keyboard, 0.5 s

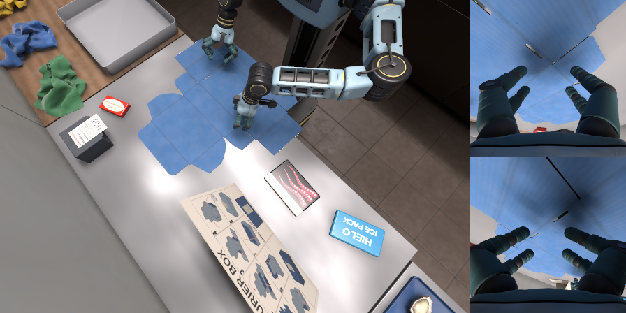R -82 709 640, -26 91 -32, 97 23 -12, 44, tips 19 -31 115, 19 29 114, -19 29 114, -19 -29 114. L 6 705 379, -24 97 2, -5 0 -100, 64, tips 19 41 131, 19 -39 132, -19 -39 132, -19 39 132. Base. Camera 1577, -2 95 31, 100 2 0

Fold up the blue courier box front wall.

R> d90 f10 w18 i9 q25 j13 x4 thumb 0 2 -3 index 0 2 -1 middle 0 2 -1 ring 0 -2 -1 L> a17 f5 w41 k4 e28 l8 z12
